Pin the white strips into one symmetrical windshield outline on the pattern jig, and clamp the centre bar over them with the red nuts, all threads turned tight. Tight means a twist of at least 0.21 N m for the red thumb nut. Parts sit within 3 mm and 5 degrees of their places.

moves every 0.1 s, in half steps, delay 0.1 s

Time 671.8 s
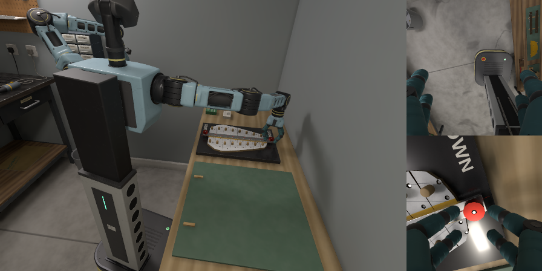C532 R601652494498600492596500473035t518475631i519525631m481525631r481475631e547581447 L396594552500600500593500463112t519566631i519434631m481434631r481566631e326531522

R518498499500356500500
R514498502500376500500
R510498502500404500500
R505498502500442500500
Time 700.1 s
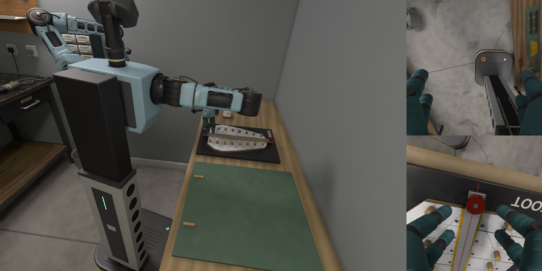C532 R517650510508600500491500600046t519469631i519532631m481531631r481469631e547581444 L396594552500600500593500463112t519566631i519434631m481434631r481566631e326531521

R498516499t500512500i500488500m500488500r500512500
R498510499t500512500i500488500m500488500r500512500
Rt500505500i500494500m500494500r500506500
R498502499t500505498i500491497m500492497r500509497
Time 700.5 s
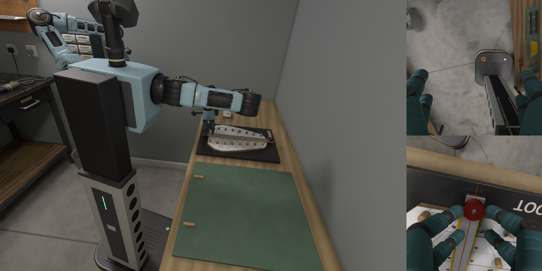C532 R517653510508600500491500600022t519481632i519520632m481518631r481482631e547582444 L396594552500600500593500463112t519566631i519434631m481434631r481566631e326531521

Rt500514493i500478490m500482491r500519490
Rt500522489i500468482m500471484r500529483
Rt500521490m500477487r500523486
Rt500523490i500467482m500481489r500519489
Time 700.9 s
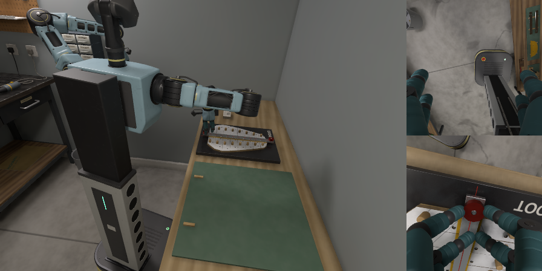C532 R517653510508600500491500600019t519482630i519518630m481506626r481495626e547582444 L396594552500600500593500463112t519566631i519434631m481434631r481566631e326531522

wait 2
R498498499501502498500
R498498499501504498500
R499500497500512500500
R500500496500524500500
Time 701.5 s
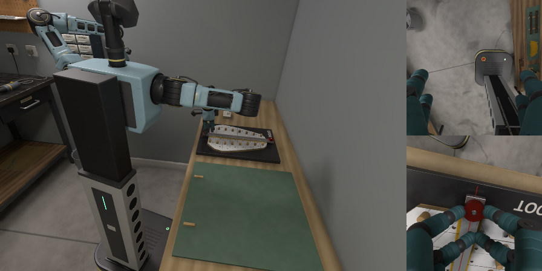C532 R517653510509600501492500600019t519482630i519518630m481506626r481496626e547582444 L396594552500600500593500463112t519566631i519434631m481434631r481566631e326531522

R499500493500548500500
R499500488500572500500
R496500485500598500500
R492500483500616500500
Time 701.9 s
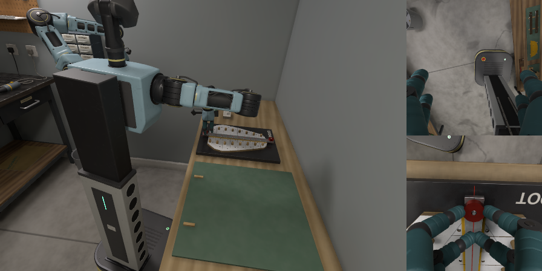C532 R517653509508600499515500599019t519482630i519518630m481506626r481496626e547582444 L396594552500600500593500463112t519566631i519434631m481434631r481566631e326531522

R489500484500626500500
R487500485500630500500
R483500488500632500500e499496506
R482500492500632500500e500494504
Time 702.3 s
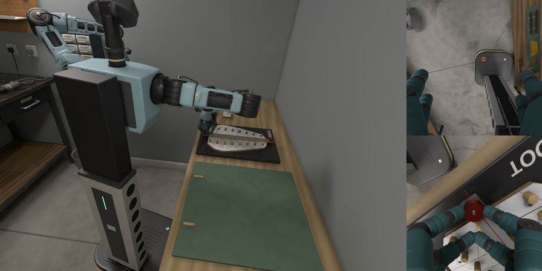C532 R515653506504600493582500558019t518482630i519518630m481506626r481496626e547583444 L396594552500600500593500463112t519566631i519434631m481434631r481566631e326531522

R482500496500630500500e500496504
R481500498500630500500e499502502
R482500501500630500500
R482500505500632500500
